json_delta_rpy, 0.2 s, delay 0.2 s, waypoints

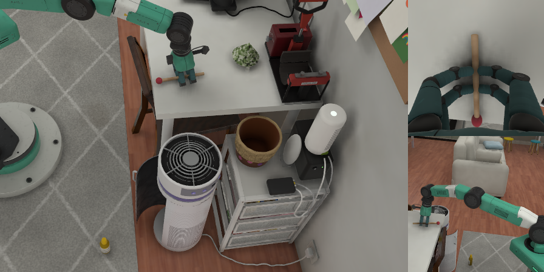R 490 -571 670, 13 -6 -99, -44 -90 0, 5, tips 18 -11 130, 18 10 131, -18 10 130, -18 -11 130. Camera -338 -1284 1982, 45 32 -83, 70 -70 11

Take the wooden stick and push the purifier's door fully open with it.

{"arm": {"position": {"x": 0.2, "y": -0.8, "z": 23.3}, "rotation": {"roll": -4.4, "pitch": -3.1, "yaw": -0.4}, "grip": 0.00, "thumb": {"thumb_x": 0.0, "thumb_y": 16.1, "thumb_z": -12.0}, "index": {"index_x": 0.0, "index_y": -27.0, "index_z": -21.8}, "middle": {"middle_x": 0.0, "middle_y": -25.3, "middle_z": -18.3}, "ring": {"ring_x": 0.0, "ring_y": 24.7, "ring_z": -18.4}}}
